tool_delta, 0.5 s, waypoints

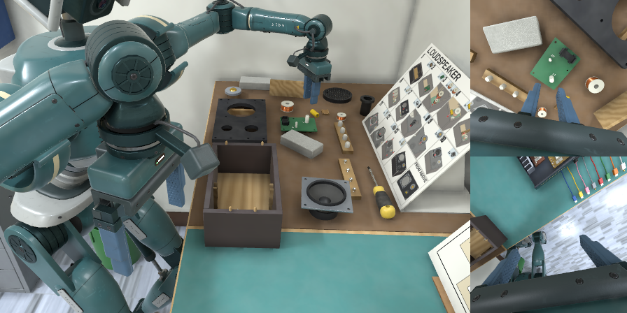R -100 347 351, 0 100 0, -38 0 -93, 110. L 226 549 1105, 0 100 0, -36 0 93, 30. Base. Camera 656, 0 57 82, 100 0 0

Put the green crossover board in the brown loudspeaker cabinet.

R500500500500500500500 L494512509500500499500 B500500500
